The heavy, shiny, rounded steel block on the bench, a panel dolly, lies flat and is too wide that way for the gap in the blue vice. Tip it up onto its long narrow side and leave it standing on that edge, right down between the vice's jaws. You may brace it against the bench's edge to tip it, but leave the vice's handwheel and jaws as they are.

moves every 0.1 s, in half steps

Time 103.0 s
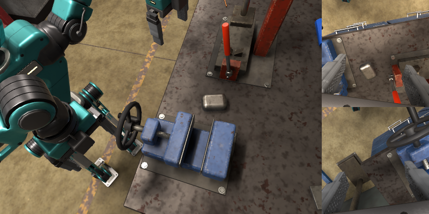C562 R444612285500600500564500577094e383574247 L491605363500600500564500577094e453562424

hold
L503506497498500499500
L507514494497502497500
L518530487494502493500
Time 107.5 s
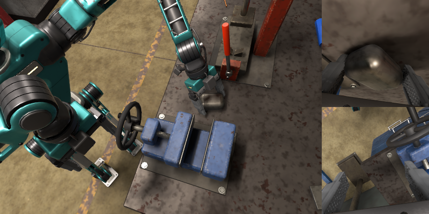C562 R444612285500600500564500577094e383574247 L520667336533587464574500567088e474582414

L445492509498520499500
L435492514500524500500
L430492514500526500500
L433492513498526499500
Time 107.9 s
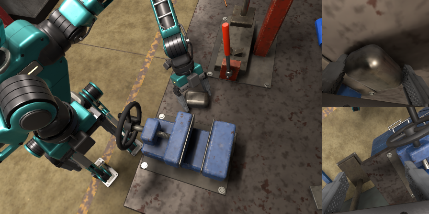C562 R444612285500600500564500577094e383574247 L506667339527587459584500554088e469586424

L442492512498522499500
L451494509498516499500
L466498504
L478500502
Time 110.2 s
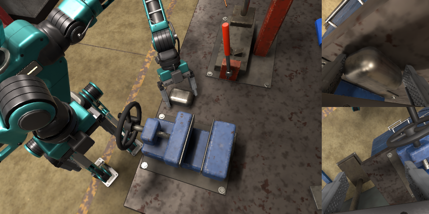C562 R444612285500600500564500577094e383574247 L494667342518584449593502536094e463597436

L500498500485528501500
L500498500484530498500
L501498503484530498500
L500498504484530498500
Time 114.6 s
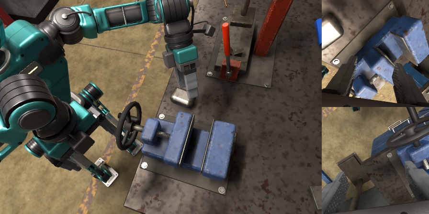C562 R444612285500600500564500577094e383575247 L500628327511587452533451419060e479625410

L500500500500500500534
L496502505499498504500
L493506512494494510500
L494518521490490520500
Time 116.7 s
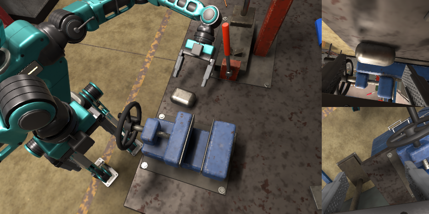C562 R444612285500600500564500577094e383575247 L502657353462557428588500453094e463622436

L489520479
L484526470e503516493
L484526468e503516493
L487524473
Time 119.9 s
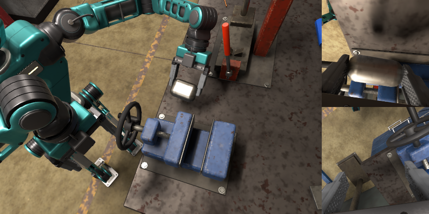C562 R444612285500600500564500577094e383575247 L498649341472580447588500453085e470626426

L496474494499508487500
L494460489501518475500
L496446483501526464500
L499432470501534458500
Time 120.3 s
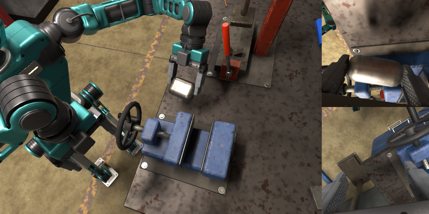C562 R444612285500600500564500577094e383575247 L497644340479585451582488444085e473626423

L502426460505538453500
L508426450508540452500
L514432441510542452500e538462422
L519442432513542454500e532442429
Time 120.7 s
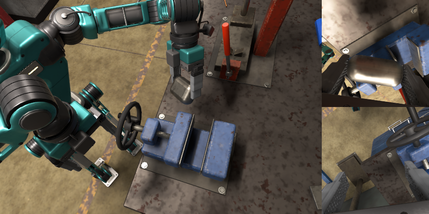C562 R444612285500600500564500577094e383575247 L499628328500592461549466420085e481622406

L525452430517542455500e525436428
L525464424521544457500e520434426
L524476421523544457500e510444423
L520486420524544460500e505462419
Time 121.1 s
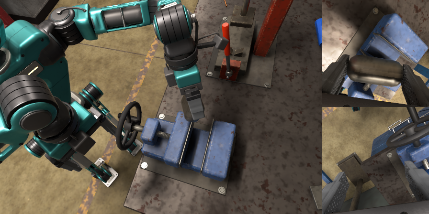C562 R444612284500600500564500577094e383575247 L504622312520594473508471405085e485609389

L515496422527544463500e500472416
L507506432527538468500e495478428
L500508444525532473500e493484440
L497506463518524481500e494490459
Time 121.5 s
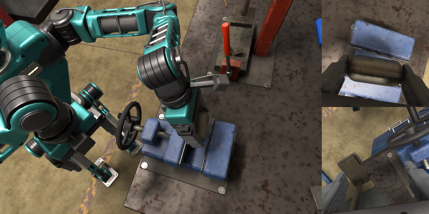C562 R444612284500600500564500577094e383575247 L506625297536592485475494403085e484604372

L498500478511514487500e495492479
L499496491505506493500
hold
L497492501
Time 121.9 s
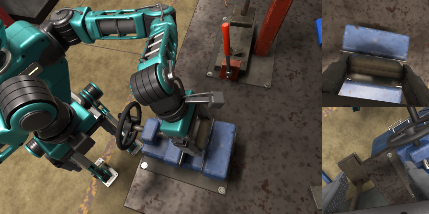C562 R444612284500600500564500577094e383575247 L506626293541590487468501405085e484604369

hold
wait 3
L495492502
hold
hold
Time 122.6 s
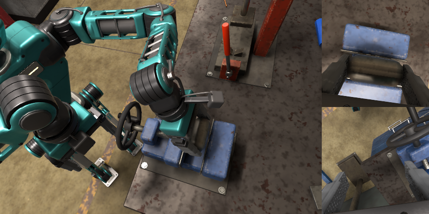C562 R444612284500600500564500577094e383575247 L506626294540590487468500405085e484604369

hold
L497496501
L497504501
L497518501
L497526501
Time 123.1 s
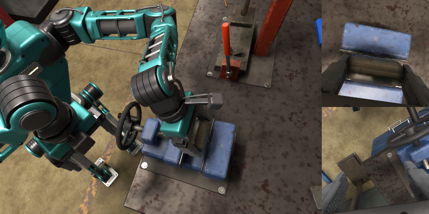C562 R444612284500600500564500577094e383575247 L506629294540590487468500405085e484605370

L497532501
L497532501
L497532501
L497530501
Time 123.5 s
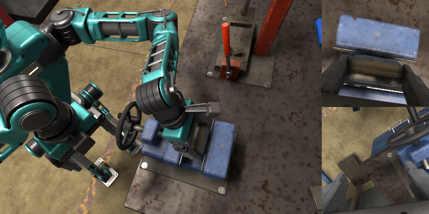C562 R444612284500600500564500577094e383575247 L506638294540590487468500405085e484610371

L497526501
L497520501
L497512501
L497508501
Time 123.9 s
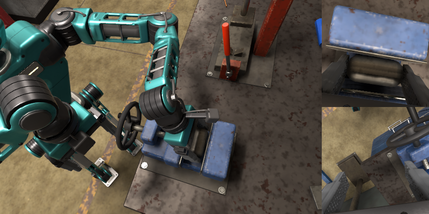C562 R444612284500600500564500577094e383575247 L506644294540590487468500405085e485613372

L497504501
L497502501
L497500501
hold
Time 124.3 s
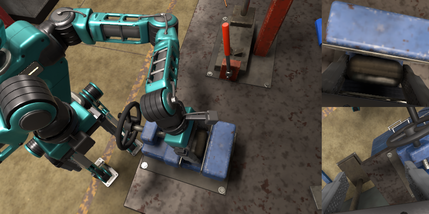C562 R444612284500600500564500577094e383575247 L506646294541590487468501405085e485614373

L497496501
hold
hold
L500500500498500499510
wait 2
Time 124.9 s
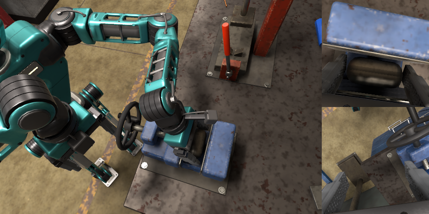C562 R444612285500600500564500577094e383575247 L506646294541590486468500405094e485614373

hold
hold
L498500499
L497494501
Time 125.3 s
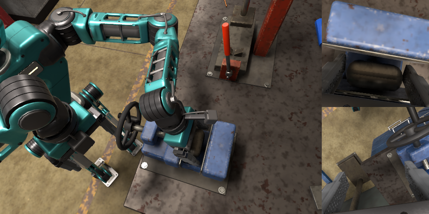C562 R444612285500600500564500577094e383575247 L506646294541590486468500405094e485614373

L496484500
L495470502
L490456503
L488444504
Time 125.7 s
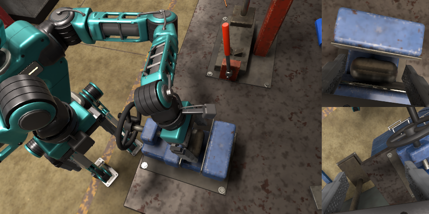C562 R444612285500600500564500577094e383575247 L504638294541590486468500405094e485611372

L486434503
L485428505e497454490
L485430505e496440500
L490446505e496450500
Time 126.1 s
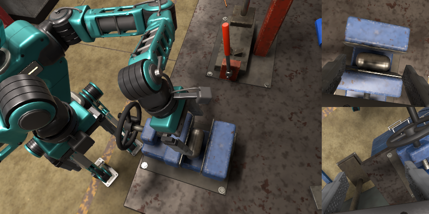C562 R444612285500600500564500577094e383575247 L501623295541590486468500405094e484602371

L495466502e496466500
L498486499
L500496500
hold
hold
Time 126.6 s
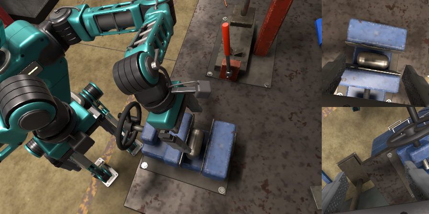C562 R444612285500600500564500577094e383575247 L500620296541590486468500405094e483597372

L500500500
hold
L503500499
hold
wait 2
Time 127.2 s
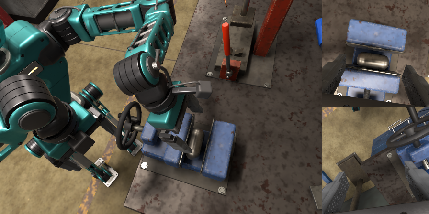C562 R444612285500600500564500577094e383575247 L501620296541590486468500405094e483597371

hold
hold
hold
hold
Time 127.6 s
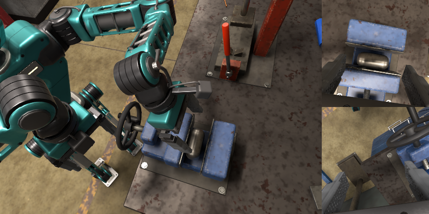C562 R444612285500600500564500577094e383575247 L501620296541590486468500405094e483597371

hold
hold
hold
hold
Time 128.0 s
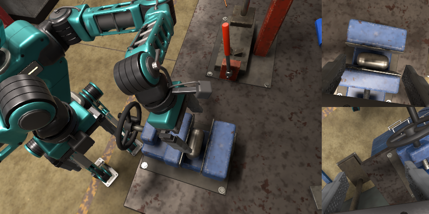C562 R444612285500600500564500577094e383575247 L501620296541590486468500405094e483597371

done
